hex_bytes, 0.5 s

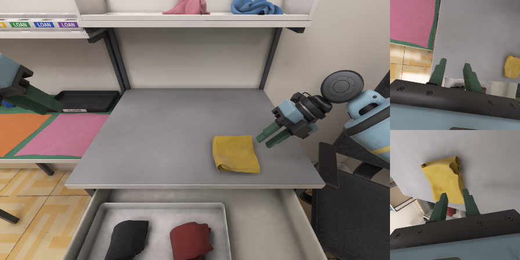R 210 344 334, -57 82 0, 82 57 -1, 32. L -330 203 302, 22 87 44, 97 -22 -5, 36. Base. Head 0 42. Camera 529, 0 67 74, 100 0 0

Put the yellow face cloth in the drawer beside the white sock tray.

7F66BB72F41E80D7FA9EF800800800800800800AB8800800800800800
